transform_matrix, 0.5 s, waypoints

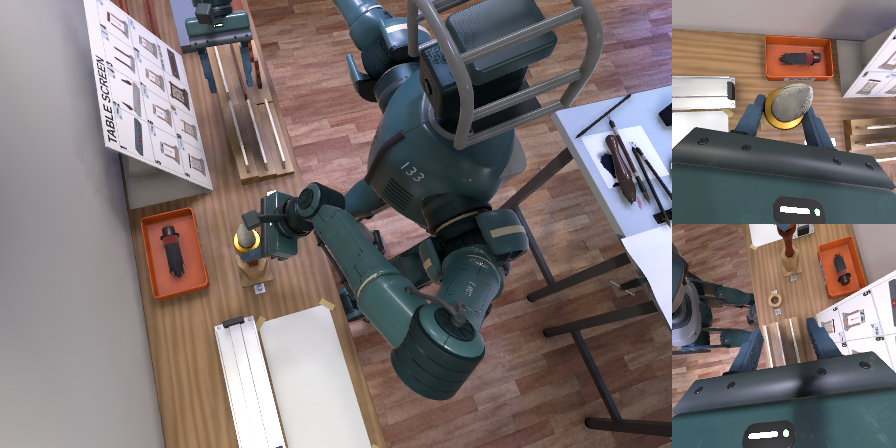R 380 -233 276, 0 61 -79, 100 -1 -1, 61. L 422 60 181, 60 -14 -79, -23 -97 0, 51. Base. Camera 423 352 986, -20 -32 -92, -95 30 10
right matrix: 0.012 1.000 -0.001 0.380 0.789 -0.009 0.615 -0.233 0.615 -0.009 -0.789 0.276; gripper: 0.061
left matrix: 0.765 -0.232 0.601 0.422 -0.181 -0.973 -0.145 0.060 0.618 0.002 -0.786 0.181; gripper: 0.051
base: 0.000 0.000 0.000

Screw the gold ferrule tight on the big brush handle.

right matrix: 0.012 1.000 -0.013 0.380 0.784 -0.001 0.621 -0.233 0.621 -0.018 -0.784 0.276
left matrix: 0.465 -0.802 0.374 0.423 -0.632 -0.597 -0.495 0.060 0.620 -0.006 -0.785 0.180; gripper: 0.041
base: 0.001 0.000 0.000
